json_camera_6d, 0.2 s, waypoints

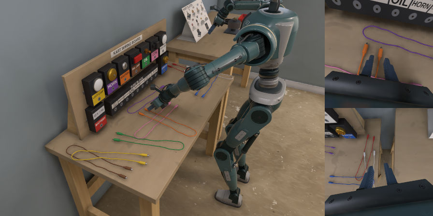R 335 -541 1758, -49 63 61, 24 -57 78, 28. L -63 -4 1429, -56 40 73, 55 -48 68, 28. Base. Camera 882, -1 -81 -59
{"right": {"position": [0.335, -0.541, 1.758], "rotation": [-0.840, -0.528, -0.127, 0.241, -0.572, 0.784], "gripper": 0.028}, "left": {"position": [-0.063, -0.004, 1.429], "rotation": [-0.624, -0.780, -0.052, 0.546, -0.483, 0.684], "gripper": 0.028}, "base": [0.000, 0.000, 0.000]}

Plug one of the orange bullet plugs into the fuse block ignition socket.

{"right": {"position": [0.336, -0.541, 1.758], "rotation": [-0.840, -0.528, -0.127, 0.241, -0.572, 0.784], "gripper": 0.028}, "left": {"position": [-0.067, -0.004, 1.434], "rotation": [-0.624, -0.780, -0.052, 0.546, -0.482, 0.685], "gripper": 0.028}, "base": [0.000, 0.000, 0.000]}
